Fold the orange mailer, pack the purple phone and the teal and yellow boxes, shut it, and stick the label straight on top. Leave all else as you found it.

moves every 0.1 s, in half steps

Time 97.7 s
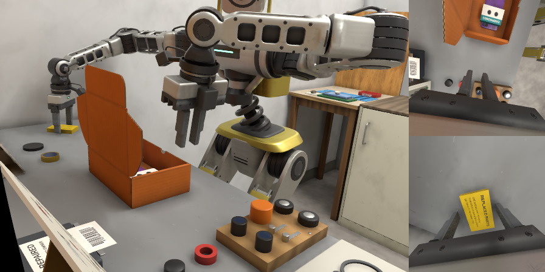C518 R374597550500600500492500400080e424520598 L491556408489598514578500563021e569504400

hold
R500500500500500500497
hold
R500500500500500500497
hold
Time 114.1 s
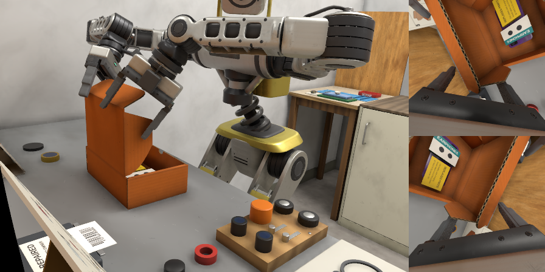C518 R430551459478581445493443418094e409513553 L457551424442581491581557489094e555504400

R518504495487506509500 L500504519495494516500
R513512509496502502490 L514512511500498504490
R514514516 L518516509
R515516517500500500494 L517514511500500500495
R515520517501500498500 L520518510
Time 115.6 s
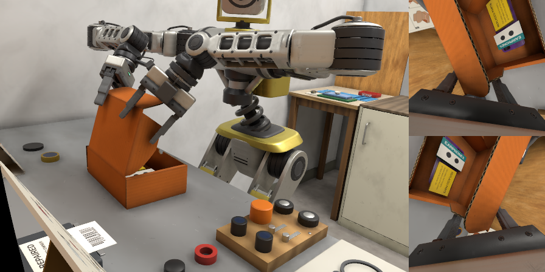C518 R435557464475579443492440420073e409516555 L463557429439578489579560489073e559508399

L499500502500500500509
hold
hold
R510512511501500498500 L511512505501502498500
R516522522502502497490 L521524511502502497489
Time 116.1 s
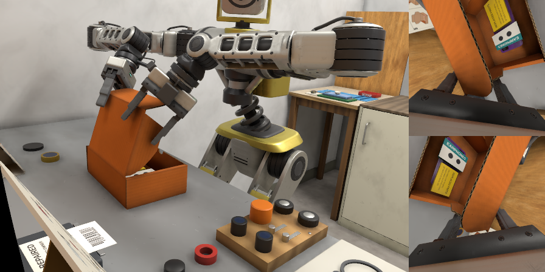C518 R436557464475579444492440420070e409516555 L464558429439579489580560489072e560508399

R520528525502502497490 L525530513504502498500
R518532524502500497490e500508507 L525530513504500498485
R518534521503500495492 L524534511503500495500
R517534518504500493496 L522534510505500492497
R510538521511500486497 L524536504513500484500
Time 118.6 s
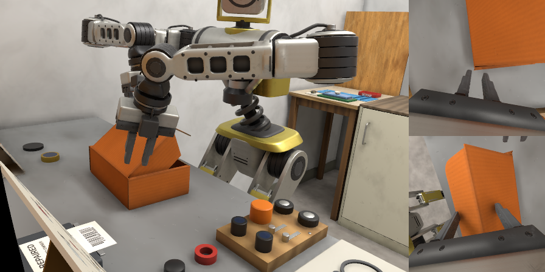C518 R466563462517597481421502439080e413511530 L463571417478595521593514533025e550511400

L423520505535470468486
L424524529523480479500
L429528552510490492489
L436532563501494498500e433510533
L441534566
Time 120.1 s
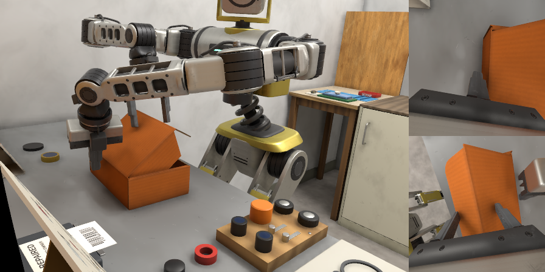C518 R466563461515597480420500440079e413511529 L437585441487593533589496545000e514520415

R512508493 L517498504500502500500
R506506499498500503500 L516498505
R502512501491500513500 L509500504
R502518501482500524495
R498516499478500526500e505486492
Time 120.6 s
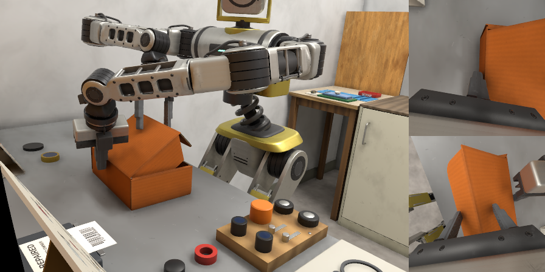C518 R468566461502595469421482441069e414510527 L440585442487593533589496545000e517520413

R495512497481500526490e505484489
R492508495482500524494
R492506495482500524495
R490506494481500526493
R491506492481500526490
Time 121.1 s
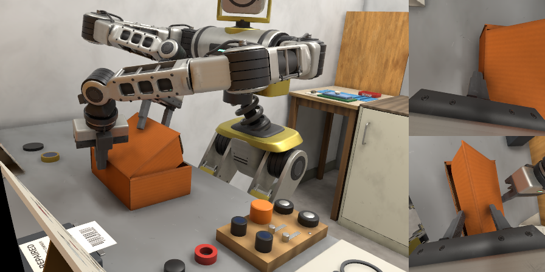C518 R466568460480586453429454447056e416508523 L440585442487593533589496545000e517520413

R497512498483500522500
R503522502485500519500
R507530507485500519500
R510530506489500514500e517516466
R511522509505500496500
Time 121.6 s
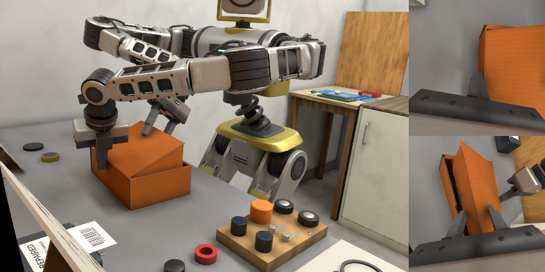C518 R467573460466574442438436454050e420512515 L440585442487593533589496545000e517520413

R511510509521500475508
R511504509526500467500
R512502510527500465515
R513502509527500465500
R513502509524500466523
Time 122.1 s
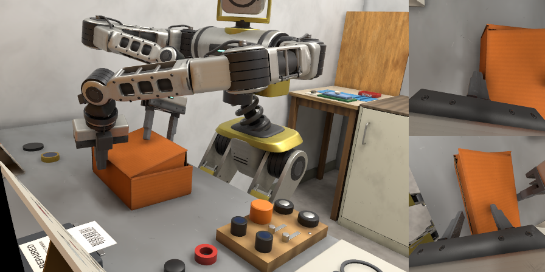C518 R470575463493593463424471442071e416512523 L440585442487593533589496545000e517520413

R508504505518500471500
R505508503513500480500
R503514502513500484500
R503516502513500484500 L500496496
R502516501514500483500 L507470474
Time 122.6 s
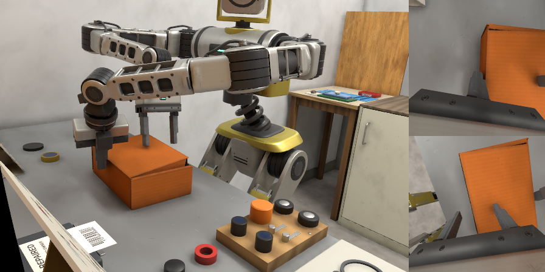C518 R472577464511596475420494440072e414515527 L440584441488593533589496544000e517520413

R502516501514500483500 L515446448496498502510
R502516501510500488500 L525454428486494510507
R500514500 L533476419478490516507
R500508500503500499500 L540492412470486521500
R499498502 L541500410466484523505e582472469
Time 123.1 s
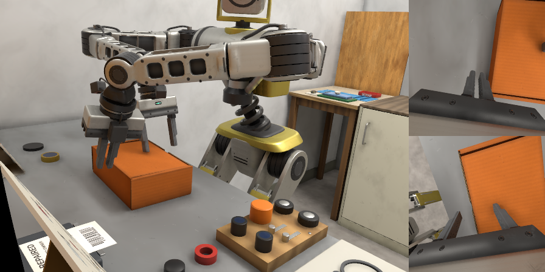C518 R472580464519597482420504440072e413518527 L448576419472595513584518551014e532512404

R490466508499498502500 L540502409465482525500e579472477
R475436520496494502500 L541500407465482525505e576482482
R452444538492488505500 L542498408465482525500e574496486
R434470555490482508500 L543498411465482525505e571504489
R424484563489480510500 L543498411464484522500
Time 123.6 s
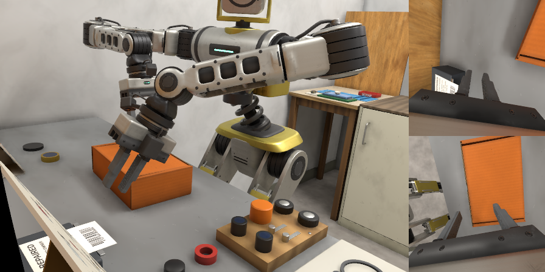C518 R460568474516596477427496432072e410513542 L460575394451584476566554552024e554508399

R424484563487482509500 L544498409464484522505
R424486563488482507500 L544498409465482525500
R424486563490480508500 L540494416466484523500
R422486562489480510500 L526496448479490515500
R427488558489482510500 L508498484
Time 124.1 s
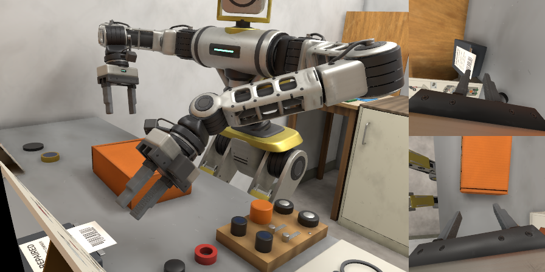C518 R439564491514594469441482421072e412515576 L469575375442564450548577543029e569515399

R456494536494488506500
R485498512
hold
hold
hold
L488516485
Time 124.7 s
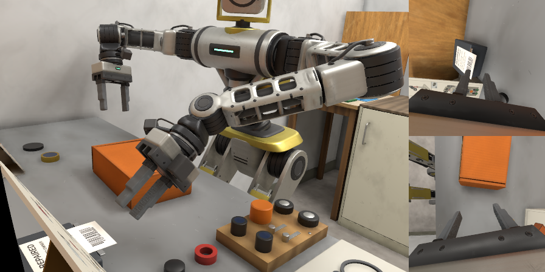C518 R435564495514594468444480419072e415516583 L469575375442564450548577543029e569515399

L475530472
L471526472e461504498
Re501492498 L471512474
L473504475
L476504478498500499490
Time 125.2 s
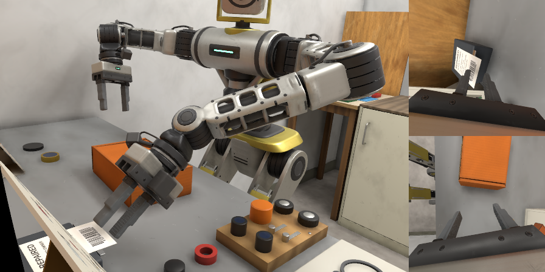C518 R435563494514594468444480420072e415515583 L462580368442564450548577543029e560516399

L485498486
L492490495500500500482
L497488498
L493484493499500502490
L493490493
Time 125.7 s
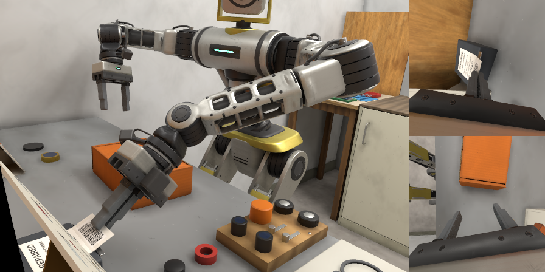C518 R435563495514594468444480419072e415515583 L459576366442563449548577542001e558515399

L498504496
hold
L497504498
L495492497
L494476494
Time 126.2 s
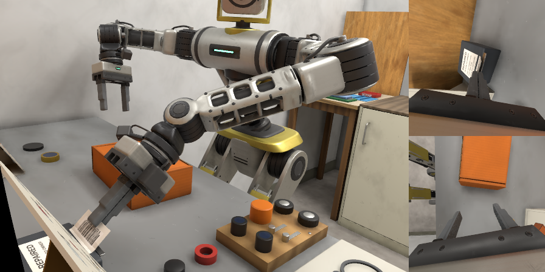C518 R435564494514594468444480419072e415515583 L459576365443565450549576543000e558514399

L491456492
L491450492
L497444498
L505438508
L513444535e524472504
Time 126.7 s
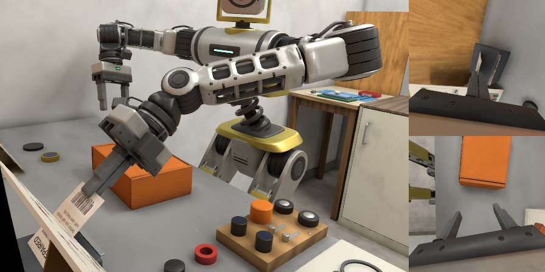C518 R435564494514594468444480420072e415515583 L458561365442564450548577542000e559508399

L518458564e526472505
L512478589500502500500
R499500497500500500484 L503494602
R494502487497496498500 L497502608500504500500
R491504477492494495482 L495504608
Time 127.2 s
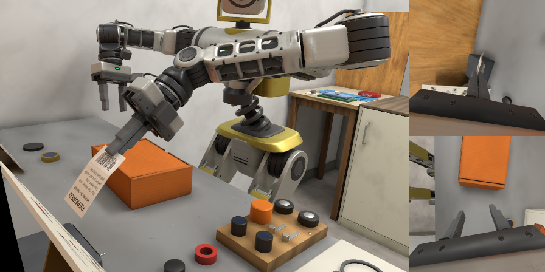C518 R435564494514594467444480419056e415515583 L460555386441564450549577541000e561504400

R488504474491492496500 L496504607500502500500
R487504472491490496486 L496504609500504500500e452488505
R488506471492490495500 L497504608
R490506472492492495486 L497504608500502500500
R488504474489492495500 L497504608
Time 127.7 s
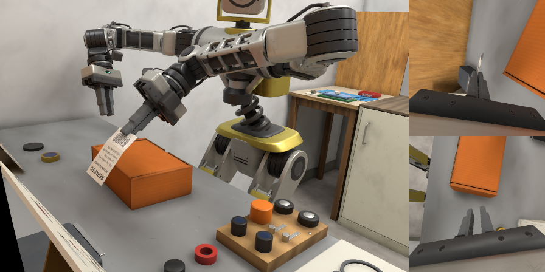C518 R431565486522589461451476417014e413516579 L460556419440564452550577540000e547502401

R487502472489492495486 L496504607501504498500
R488504474492492495500 L495502608e410490532
R490504475492492495500 L497504608500504500500e406492542
R494502484 L499504602e410498547
L498504589e420504546
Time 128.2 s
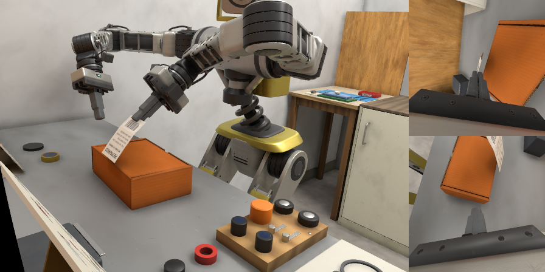C518 R428566479529585456455471415000e412518576 L459557449439564454551577538000e522501411

L498500558502502501500e451500535
L499500528e478500519
L499500509
R500500500
hold
